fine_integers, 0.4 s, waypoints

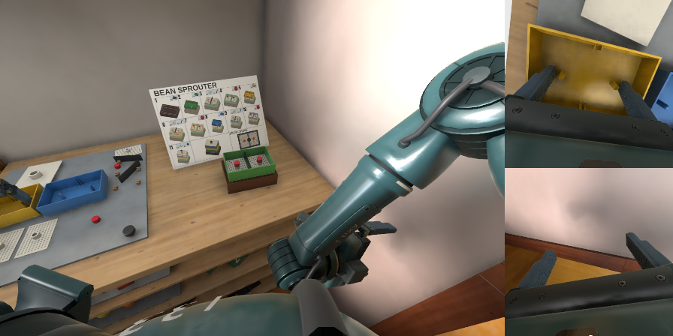R 352 -170 93, 48 -82 -33, 38 -15 91, 110. L 247 782 33, 18 16 -97, 70 -71 1, 101. Base. Camera 110 22 488, 72 19 -67, 26 -97 0
35231,-17043,9298,17635,7294,1844,11000,24736,78164,3272,-28117,-11485,-3491,10059,0,0,0

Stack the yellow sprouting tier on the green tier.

35231,-17040,9295,17634,7294,1843,11000,24716,78163,3292,-28116,-11485,-3480,7859,-8,1,1
